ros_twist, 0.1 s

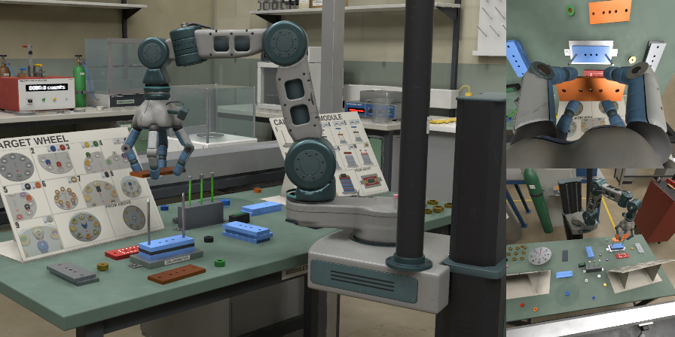R 524 218 1067, 0 0 -100, 86 51 0, 69, tips 0 -43 156, 43 0 157, 0 45 157, -46 0 157. Base. Camera -549 1473 1342, 54 -83 -16, -84 -55 1

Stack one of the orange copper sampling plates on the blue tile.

twist: {linear: {x: -0.081, y: 0.026, z: -0.109}, angular: {x: 0.00, y: 0.00, z: 0.00}}
gripper: {position: 0.055}
thumb: {thumb_x: 0.000, thumb_y: 0.000, thumb_z: 0.000}
index: {index_x: 0.000, index_y: 0.000, index_z: 0.000}
middle: {middle_x: 0.000, middle_y: 0.000, middle_z: 0.000}
ring: {ring_x: 0.000, ring_y: 0.000, ring_z: 0.000}
cmd_vel: {linear: {x: 0.000, y: 0.000}, angular: {z: 0.00}}
